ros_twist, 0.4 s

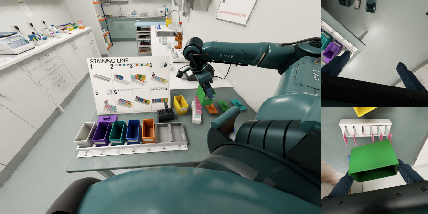R 324 -471 164, -25 -43 -87, 86 -52 1, 95. L 345 233 282, 0 0 -100, 0 100 0, 110. Base. Head -34 45. Camera 96 -47 468, 59 -40 -70, -57 -82 0

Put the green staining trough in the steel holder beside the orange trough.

right_twist: {linear: {x: -0.002, y: 0.239, z: 0.038}, angular: {x: 0.00, y: 0.00, z: 0.00}}
right_gripper: {position: 0.089}
left_twist: {linear: {x: 0.000, y: 0.000, z: 0.000}, angular: {x: 0.00, y: 0.00, z: 0.00}}
left_gripper: {position: 0.110}
cmd_vel: {linear: {x: 0.000, y: 0.000}, angular: {z: 0.000}}
head: {pan: 0.00, tilt: 0.00}
